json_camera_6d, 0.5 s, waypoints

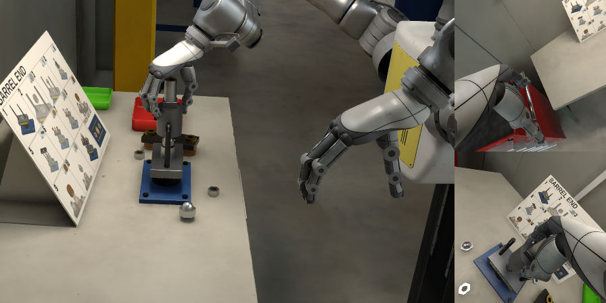R -123 -89 1440, -8 89 44, -92 11 -39, 44, tips 13 19 134, 26 78 135, 7 80 135, -11 47 60. L 167 46 911, -8 89 45, 99 1 15, 104, tips 9 10 133, 25 -112 135, 7 -113 135, -11 -113 131. Base. Camera 750, 8 -89 -44
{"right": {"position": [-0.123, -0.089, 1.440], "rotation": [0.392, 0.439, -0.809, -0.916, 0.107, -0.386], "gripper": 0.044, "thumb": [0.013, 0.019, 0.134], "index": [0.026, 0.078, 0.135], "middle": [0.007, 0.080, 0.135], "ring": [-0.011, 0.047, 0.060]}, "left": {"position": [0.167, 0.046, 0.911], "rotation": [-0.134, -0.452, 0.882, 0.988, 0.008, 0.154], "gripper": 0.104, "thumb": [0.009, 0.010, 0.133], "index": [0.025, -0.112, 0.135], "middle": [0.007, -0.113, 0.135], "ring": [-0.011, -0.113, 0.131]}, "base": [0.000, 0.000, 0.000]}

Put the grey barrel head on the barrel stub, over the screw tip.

{"right": {"position": [-0.122, -0.080, 1.444], "rotation": [0.387, 0.435, -0.813, -0.919, 0.109, -0.380], "gripper": 0.029, "thumb": [0.014, 0.049, 0.126], "index": [0.023, 0.062, 0.131], "middle": [0.006, 0.063, 0.130], "ring": [-0.011, 0.046, 0.060]}, "left": {"position": [0.168, 0.045, 0.911], "rotation": [-0.134, -0.451, 0.883, 0.988, 0.010, 0.155], "gripper": 0.104, "thumb": [0.009, 0.010, 0.133], "index": [0.025, -0.112, 0.135], "middle": [0.007, -0.113, 0.135], "ring": [-0.011, -0.113, 0.131]}, "base": [0.000, 0.000, 0.000]}
